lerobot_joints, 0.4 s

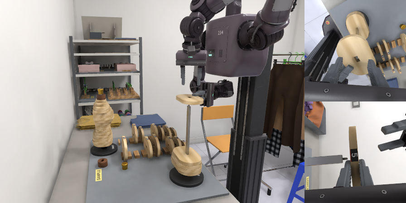R joints -5 20 -92 120 65 1 -101, 292 101 387, 89 45 -1, 1 0 100, 15. L joints -25 137 35 131 -48 40 -132, 349 163 468, -13 -20 -97, 84 -55 0, 49. Torso joints 930. Base. Camera 736 898 580, -28 -93 -23, -96 29 0
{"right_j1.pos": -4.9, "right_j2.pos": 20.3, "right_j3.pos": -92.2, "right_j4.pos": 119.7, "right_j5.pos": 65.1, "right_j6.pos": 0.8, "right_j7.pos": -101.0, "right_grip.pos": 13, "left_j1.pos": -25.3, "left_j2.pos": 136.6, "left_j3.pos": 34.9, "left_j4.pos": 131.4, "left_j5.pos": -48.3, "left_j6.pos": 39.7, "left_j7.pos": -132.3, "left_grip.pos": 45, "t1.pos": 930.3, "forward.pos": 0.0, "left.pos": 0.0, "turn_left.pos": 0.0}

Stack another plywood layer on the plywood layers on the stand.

{"right_j1.pos": -5.1, "right_j2.pos": 20.7, "right_j3.pos": -91.8, "right_j4.pos": 117.4, "right_j5.pos": 64.7, "right_j6.pos": 2.1, "right_j7.pos": -98.6, "right_grip.pos": 0, "left_j1.pos": -25.3, "left_j2.pos": 136.6, "left_j3.pos": 34.9, "left_j4.pos": 131.4, "left_j5.pos": -48.3, "left_j6.pos": 39.7, "left_j7.pos": -132.3, "left_grip.pos": 45, "t1.pos": 930.3, "forward.pos": 0.0, "left.pos": 0.0, "turn_left.pos": 0.0}
